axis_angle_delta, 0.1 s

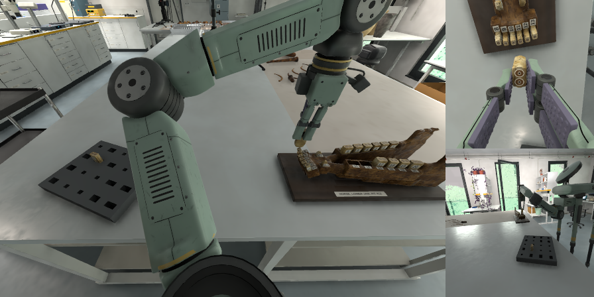R 579 -210 196, -1 0 -100, -99 16 1, 16. Base. Head -1 43. Camera 239 -1 451, 73 -1 -68, -1 -100 0

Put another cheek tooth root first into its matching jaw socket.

position: -0.5 -5.8 0.0; rotation: -0.48 -0.09 0.87 0.9; gripper: 1.0
